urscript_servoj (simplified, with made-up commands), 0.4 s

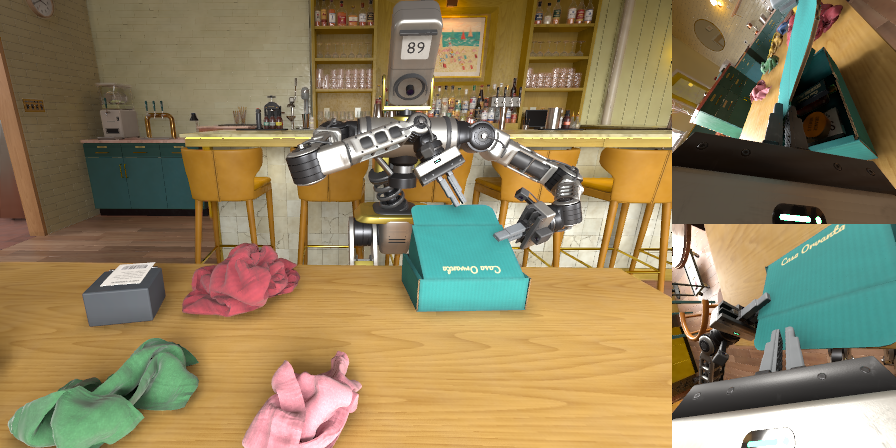R joints 79 16 -73 125 61 -84 109, 344 84 208, 34 48 -81, 2 -87 -50, 7. L joints 8 65 -26 113 137 -39 37, 410 163 133, 34 -92 -21, -53 0 -85, 5. Torso joints 327. Base. Camera 1204 -210 402, -96 -1 -28, 0 100 0
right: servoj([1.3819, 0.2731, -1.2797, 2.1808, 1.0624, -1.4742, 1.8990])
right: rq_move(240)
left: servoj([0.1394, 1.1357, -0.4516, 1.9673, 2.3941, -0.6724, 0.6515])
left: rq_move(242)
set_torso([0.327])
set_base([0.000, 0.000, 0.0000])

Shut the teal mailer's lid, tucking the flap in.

right: servoj([1.2968, 0.2505, -1.4197, 2.2015, 0.8945, -1.4208, 1.9690])
right: rq_move(236)
left: servoj([0.1309, 1.1295, -0.4433, 1.9637, 2.4046, -0.6764, 0.6414])
left: rq_move(255)
set_base([0.000, 0.000, 0.0002])
